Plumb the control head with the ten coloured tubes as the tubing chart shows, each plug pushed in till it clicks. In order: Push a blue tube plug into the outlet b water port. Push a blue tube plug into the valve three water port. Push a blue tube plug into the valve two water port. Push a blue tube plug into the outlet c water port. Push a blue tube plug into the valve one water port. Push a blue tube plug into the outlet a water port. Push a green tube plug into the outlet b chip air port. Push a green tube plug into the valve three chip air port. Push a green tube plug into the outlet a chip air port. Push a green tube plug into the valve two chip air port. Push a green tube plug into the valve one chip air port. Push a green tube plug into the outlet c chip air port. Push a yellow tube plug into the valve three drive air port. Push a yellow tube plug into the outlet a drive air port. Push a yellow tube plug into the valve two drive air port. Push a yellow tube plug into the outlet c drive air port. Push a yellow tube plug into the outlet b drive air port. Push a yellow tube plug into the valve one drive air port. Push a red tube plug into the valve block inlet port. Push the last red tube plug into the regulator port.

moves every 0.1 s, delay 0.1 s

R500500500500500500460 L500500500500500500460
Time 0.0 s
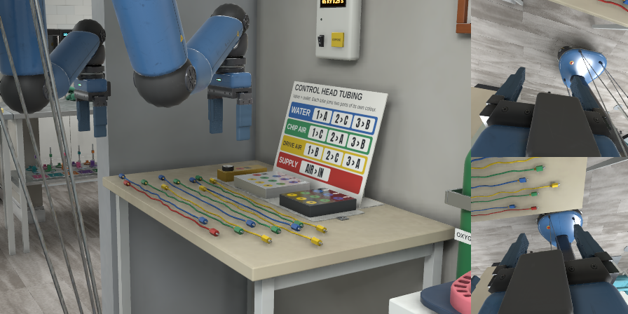C512 R500562594500600500555500416094e474526522 L416570648500600500555500416094e402536574

R506500495499496498460 L505501500500504502460
R517500488497490496460 L513504501500510505460
R524501482496486494500 L519505502499514508460
R526502480495485494460 L522505501499516508460
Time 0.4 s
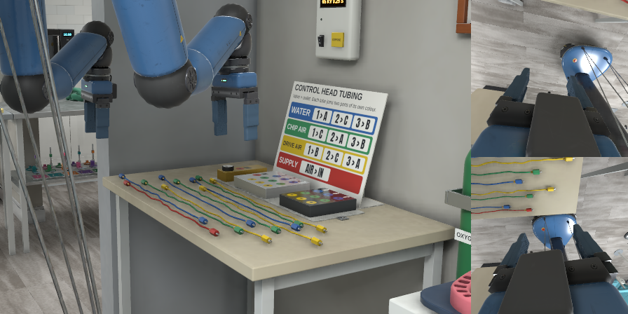C512 R506562590506600497565494424077e475527520 L421572649493600500544503410063e402536576

R525503480494484494460 L522504501500516508460
R524503479493484494460 L521504500500516508466
R523503478492484494471 L522504499501516508500
R522504478492485495500 L522504498501516508500
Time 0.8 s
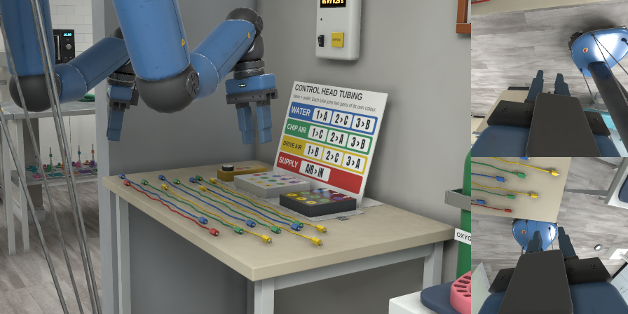C512 R517564580516598489581481444020e476528516 L431574649480598503519507402020e405536579

R521505477491485496500 L522503498501516508500
R521505477491485496500 L523502498501516508500
R520505477491485497500 L523502496501515507500
R519505477490485497500 L523502495501515507500
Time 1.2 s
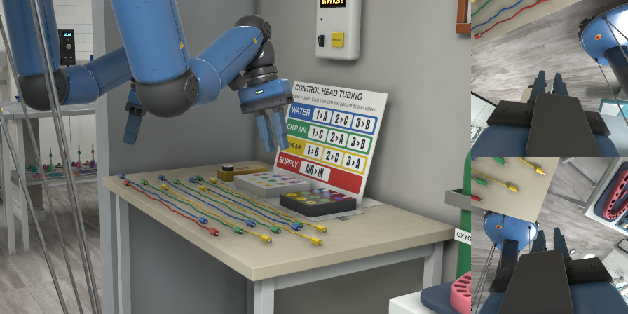C512 R526566570524595481590470467020e476529512 L441575648470595511494509401020e408535581

R518505476489486498500 L524501495502516508500
R517505476489486498500 L524501494502516508500
R516505476489486499500 L523501492502515507500
R516505476488486499500 L523500492502515507500
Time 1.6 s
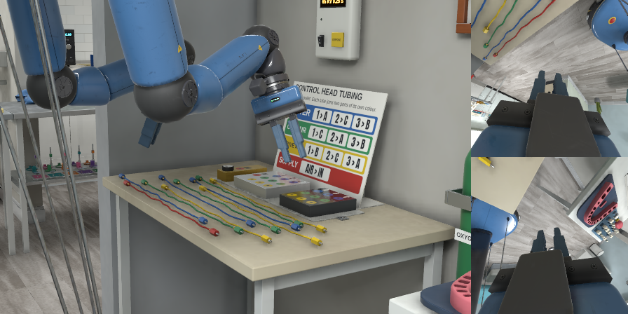C512 R534569560532591472593465493020e476531508 L451576645463590522469510405020e413535582

R515505476488487500500 L523499491502515507500
R514504476488487500500 L524499490503515507500
R513503476488487501500 L524499489503515507500
R513503476487488501500 L524498488503514507500
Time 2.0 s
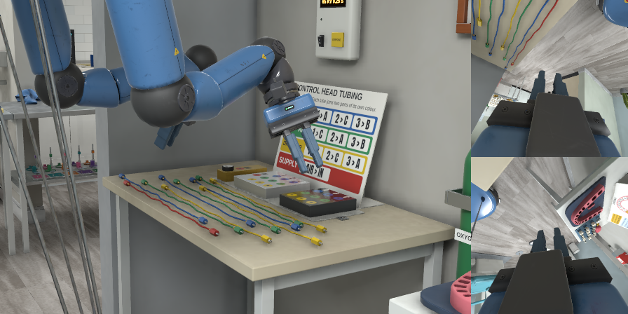C512 R540571549538585463593467519020e475532505 L462575641459584535447509416020e417534582

R512504476487488502500 L523498487503514507500
R511503477487488502500 L523498486503515507500
R510502477487488503500 L523498485503515507500
R509502477486489503500 L523497484504514507500
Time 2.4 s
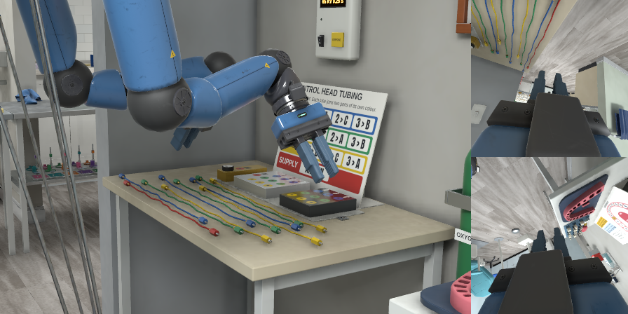C512 R546572539542578454588476541020e474533501 L473575635459578548429506430020e421533580

R508501477486489504500 L522497483504514507500
R508500477486489504500 L522496482504514506500
R508500478487490504500 L521496482504513506500
R507500480487491504500 L519496482504513506500
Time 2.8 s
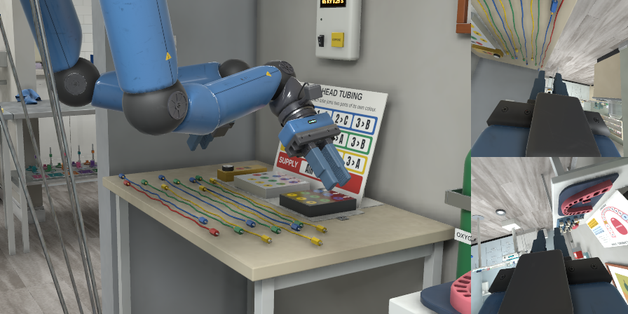C512 R549573529546570446581493559020e473534498 L482573627463570561415502447020e426532577

R504499486491494503500 L514497487503509504500
hold
R500499499499500500500 L501500500500501500500
hold
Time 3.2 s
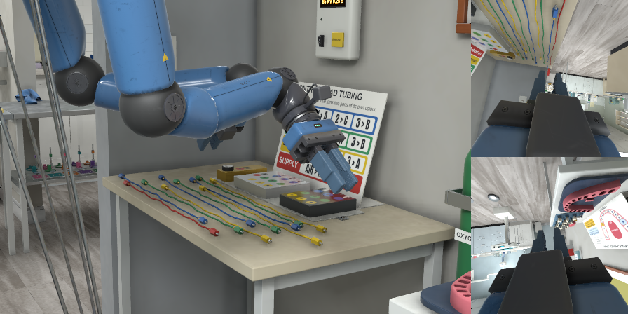C512 R551572525547567442577500563020e472534497 L486572623466567566411500454020e427532576

L499500500
hold
R500500500
hold
hold
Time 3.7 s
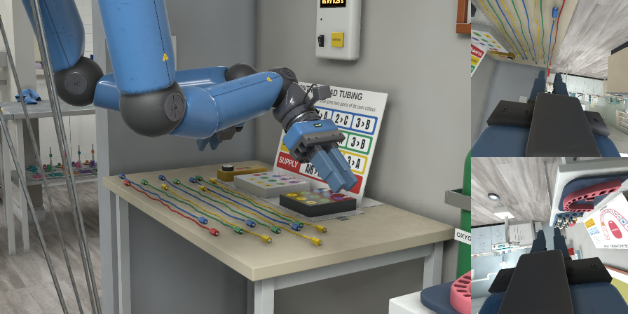C512 R551572525547567442578500563020e472534497 L486572623466567566411500454020e427532576

hold
B501502500
B504509499
B507517498
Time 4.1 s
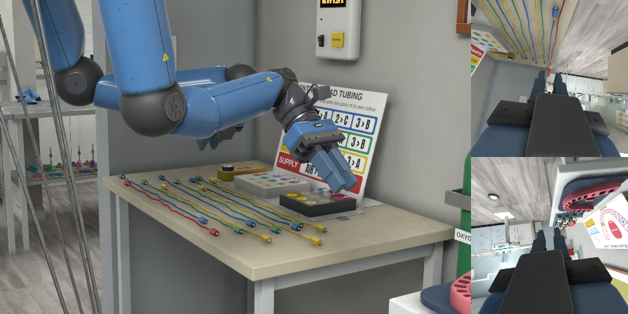C512 R550572526547567442578500563020e472534499 L486572624466567566411500454020e427532577

B511526498
B514534498
B517541497
L499501503 B520547496
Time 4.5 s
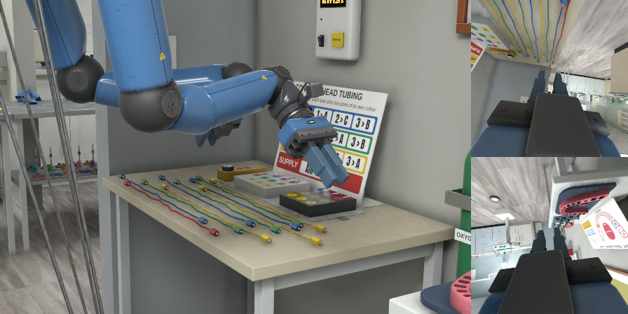C512 R548572540547567442578500562020e469534513 L484572639466567566411500455020e424532592

B522552495
B524556495
B525559495
B526561494
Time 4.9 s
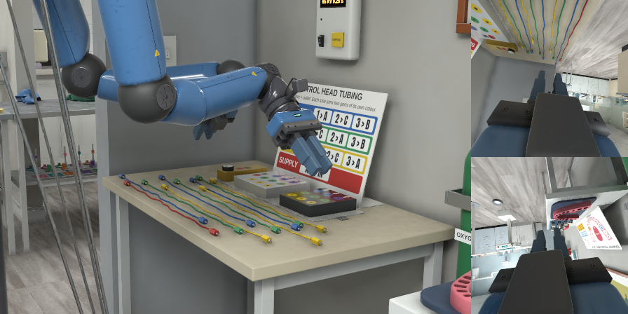C512 R543572565546567441579500561020e464534539 L481572664467567567410500456020e421532619

B527563494
B527563495
B526561495
B525558495
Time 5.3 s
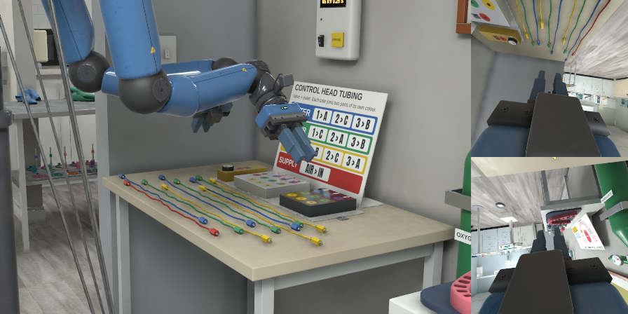C512 R539572593545567440580500560020e459534568 L478573694469567567409500458020e417532648

B523554495
B521550495
B518544496
B516537497
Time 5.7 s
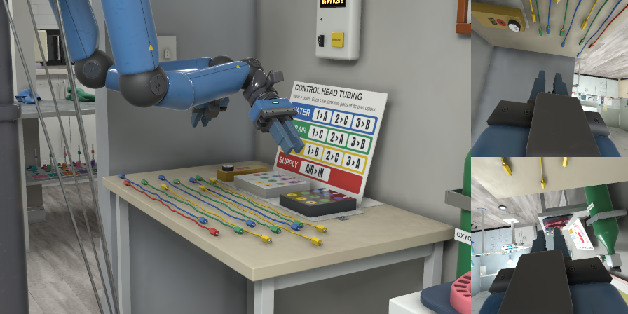C512 R535572615544567440581500559020e456534591 L476573717470567568409500459020e415532672

B513530498
B509522498
B505514499
hold
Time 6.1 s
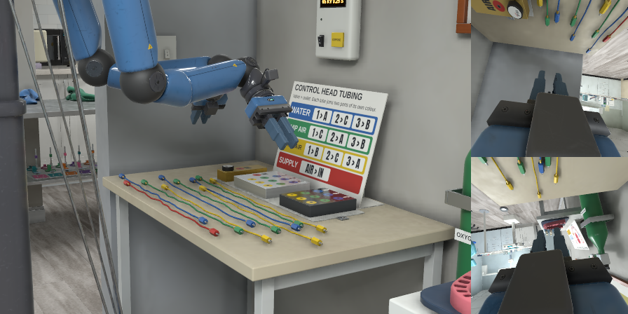C512 R534572626543566439581500558020e454534602 L475573728470567568409500460020e413532683

hold
hold
hold
hold
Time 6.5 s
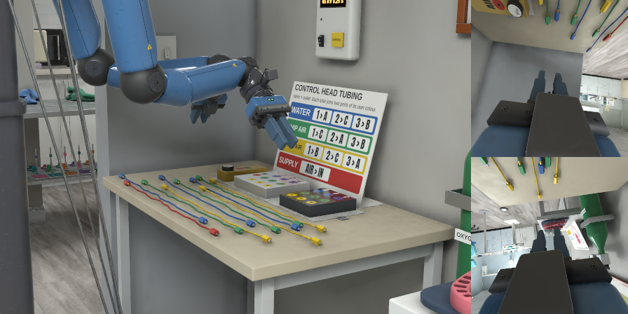C512 R534572624543567440581500558020e454534602 L475572726470567568408500460020e413532683

hold
hold
hold
hold
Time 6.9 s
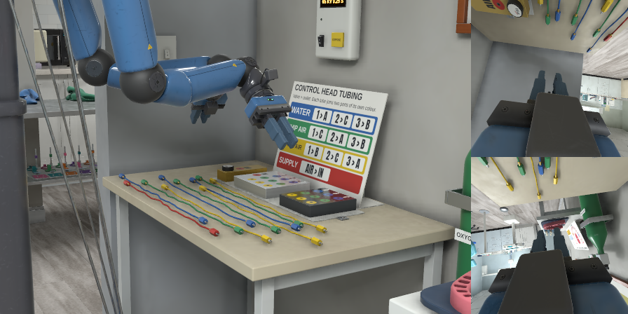C512 R534572625543567439581500558020e454534602 L475572727470567568409500460020e413532683

hold
R500502500 L500502500
R500509500e500509500 L500509500e500509500
R500517501e500518500 L500517501e500518500
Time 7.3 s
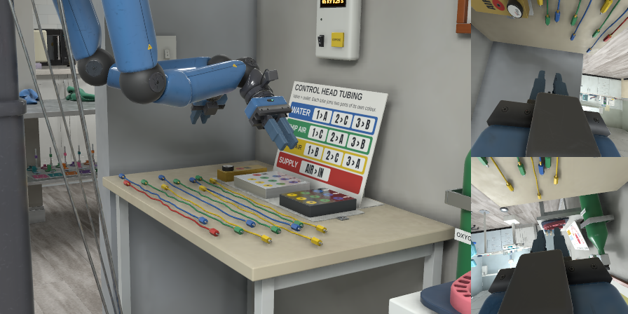C512 R534574625543567440581500558020e454535602 L475574727470567568409500460020e413533683

R500521500e500522500 L500521501e500522500
R500520500e500521500 L500520500e500521500
R500515500e500518500 L500515499e500518500
R500507500e500510500 L500507499e500510500
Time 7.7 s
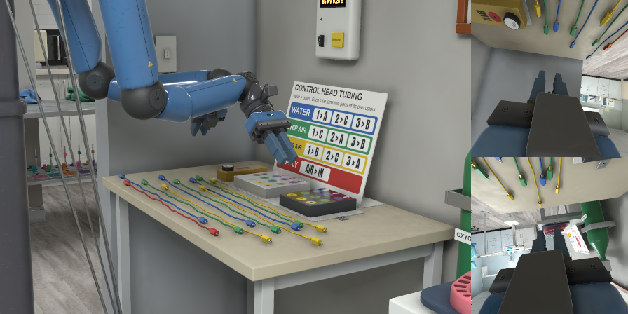C512 R534583625543567439581500558020e454544602 L475583727470567568409500460020e413543683

hold
hold
hold
hold
R500512500500501500500 L500512501500499500500
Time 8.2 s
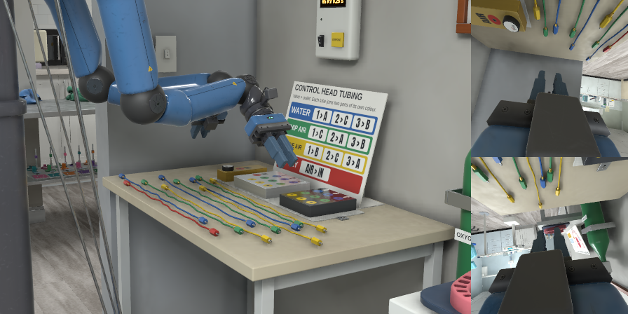C512 R534583625544567440581500558020e454545602 L475583727470567568409500460020e413543683

R500525501500503500500 L500525502500497500500
R500535502500504500500 L500535502500496500500
R500540503500504500500 L501540502500496500500
R500539502500504500500 L501539502500496500500
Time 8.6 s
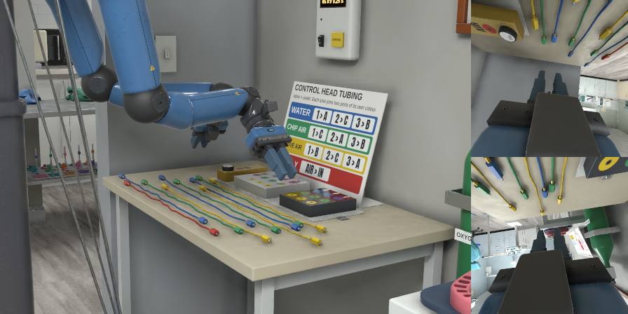C512 R534595625541566437584500554020e457544605 L475595728467567567410500455020e418542684

R500535502501504500500 L500535502499496499500
R500527502 L500527501499497499500
R499518501501502500500 L500518501
R499509501 L500509500500499500500
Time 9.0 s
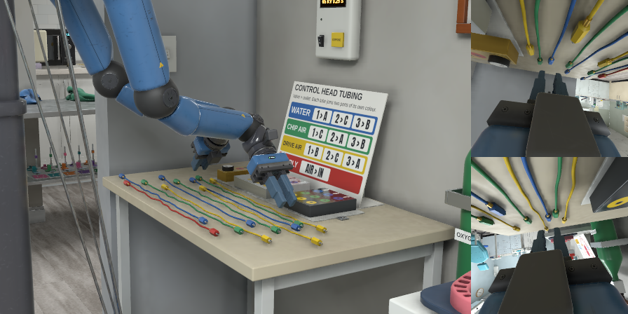C512 R534609626538567436586500550020e461542609 L476609729463567565413500451020e424539685

R500503500500500501500 L500503500
R500501500
hold
hold
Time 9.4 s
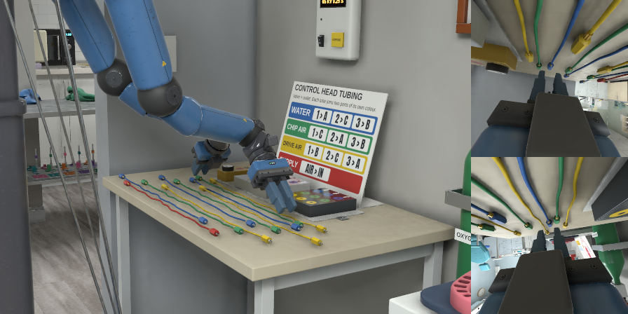C512 R534611626537567435587500550020e462542610 L476611729463567565413500450020e425539685

hold
R499503496 L498502503
R499506492 L496505506
R500507492 L495506507
R501508493 L495506507
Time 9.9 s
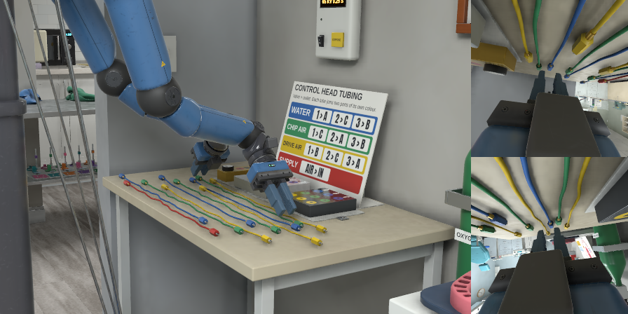C512 R534613624537567435587500550020e461542609 L475612730463567564413500450020e424539685

R502509493 L495506507
R503509493 L495506507
R504506495 L496506506
R505503498 L497505505
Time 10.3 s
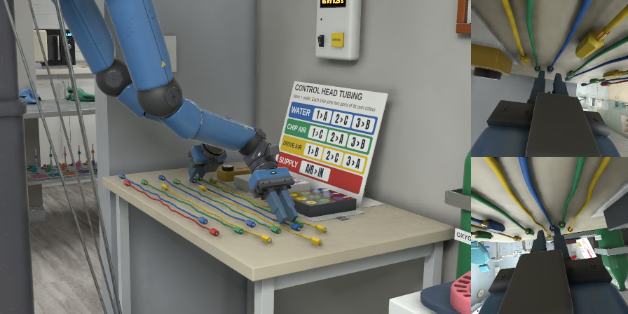C512 R535617621537567435587501550019e463542609 L472615734463567564413500450020e424539686

R506501500 L498504504
R506500501 L498504504
R504500499 L498503503
R503501496 L498502502
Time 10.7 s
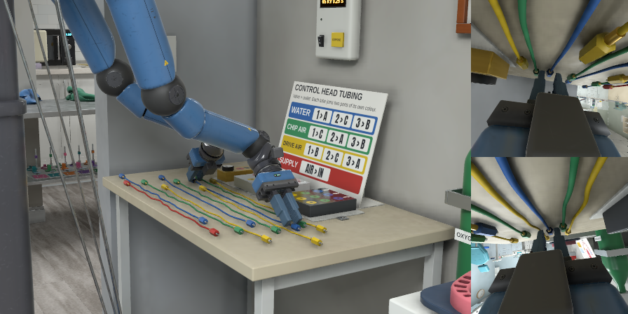C512 R537617621537567435587500550020e464541610 L471617735463567564413500450020e424539687

R502502495 L499502501
R501502496 L499501501
hold
R500501498
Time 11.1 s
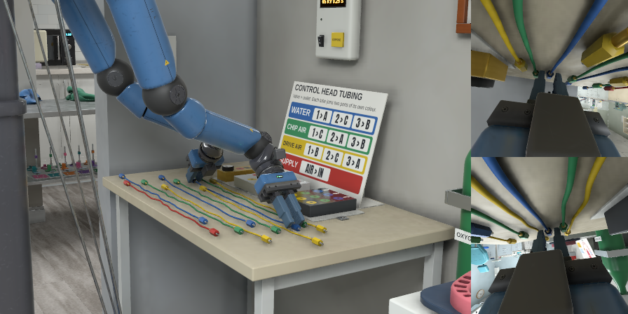C512 R538618620537567435587500550019e465541610 L471618736463567564413500450020e424539687

R500501498500500499481 L500500500500500500480
R500501499
hold
hold
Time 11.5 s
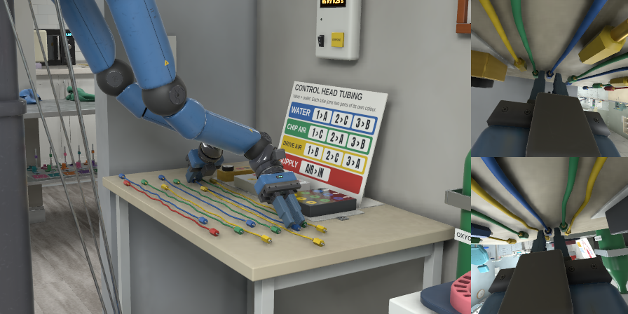C512 R538618620537566435587500550020e465541610 L471618736463567564413500450015e424539687

hold
hold
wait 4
L501500500
hold
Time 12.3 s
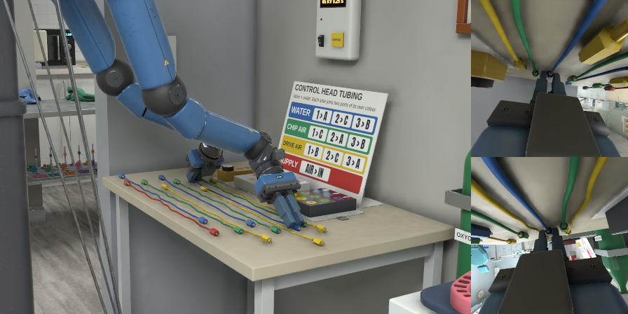C512 R538618620537566435587500550014e465541609 L471618736463567564413500450014e424539687

hold
hold
R502488499505500503500 L503486500496500497500
R505474499509500506500 L505472499491500494500
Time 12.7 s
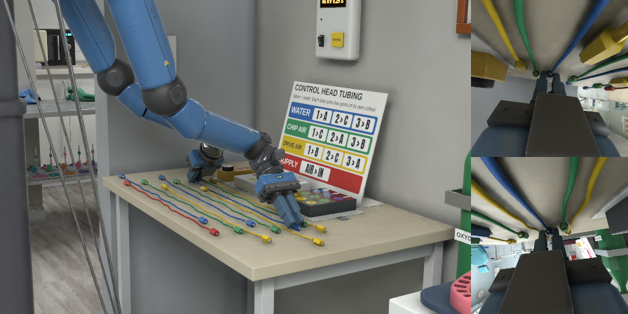C512 R539616619536569437587500550014e463542608 L472616736464569563413500450014e422540687

R507466500512502507500 L508467497487499492500
R508466500515503508500 L510467496485497492500
R510469500516503508500 L513469496484496491500
R513473501515504508500 L515473495485496491500
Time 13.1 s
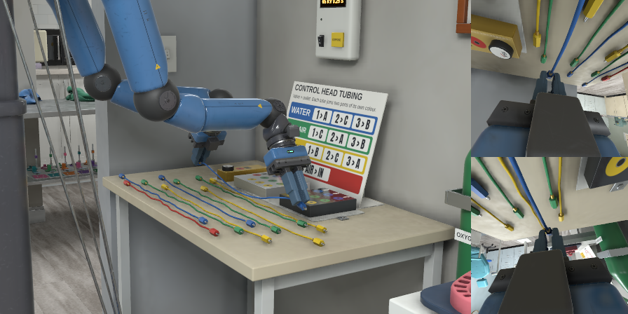C512 R542601619525585453588499547014e462543602 L476601734473585545415500447014e416542689

R514476502515505508500 L517476495485495491500
R513478502516506508500 L517478495485494490500
R512479502516507507500 L517480494486493490500
R511480502515508506500 L516481493487492490500
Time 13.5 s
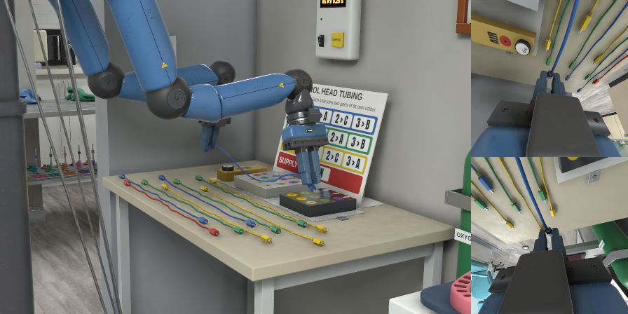C512 R548591620511596474592500539014e469542601 L484592732483596523420500440014e418541692

R511482503515510505500 L516482493488490490500
R511484504514512505500 L518483493489489490500
R510485504512513504500 L518485492490487491500
R509486505511515502500 L517487491492485492500
